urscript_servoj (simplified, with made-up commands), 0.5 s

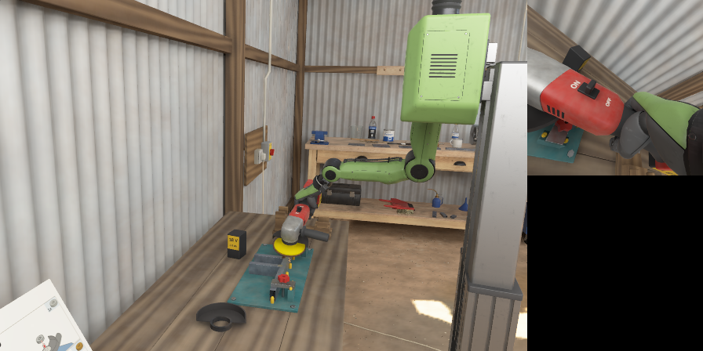R joints -4 18 91 -52 11, 456 -325 928, -3 -20 -98, 99 -14 -1, 1, tips 11 36 122, 21 55 122, 5 49 122, -11 61 121. Torso joints 948. Base. Camera 69 1144 1405, 35 -91 -21, -93 -36 2
servoj([-0.0776, 0.3201, 1.5961, -0.9158, 0.1955])
rq_move(251)
set_thumb([0.011, 0.036, 0.122])
set_index([0.021, 0.055, 0.122])
set_middle([0.005, 0.049, 0.122])
set_ring([-0.011, 0.061, 0.121])
set_torso([0.948])
set_base([0.000, 0.000, 0.0000])

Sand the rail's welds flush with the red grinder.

servoj([-0.0673, 0.3056, 1.6069, -0.9272, 0.1797])
rq_move(255)
set_thumb([0.013, 0.055, 0.115])
set_index([0.020, 0.048, 0.119])
set_middle([0.005, 0.047, 0.121])
set_ring([-0.011, 0.058, 0.120])
set_base([0.000, 0.000, 0.0001])
